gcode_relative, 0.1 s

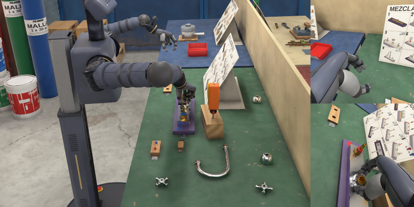R 425 -60 65, 0 0 -100, 56 83 0, 31, tips 14 25 124, 24 69 125, 6 71 125, -10 42 56, -22 41 51. L 403 458 173, 24 -44 -87, -88 -48 0, 38, tips 15 -21 124, 23 -74 125, 6 -73 126, -10 -41 66, -21 -39 60. Base. Camera 281 -1641 838, 1 90 -43, 100 -3 -6

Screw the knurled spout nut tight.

T1 G91 G1 X0.7 Y0.8 Z0.1 A0.0 B0.1 C-8.9 S15.8
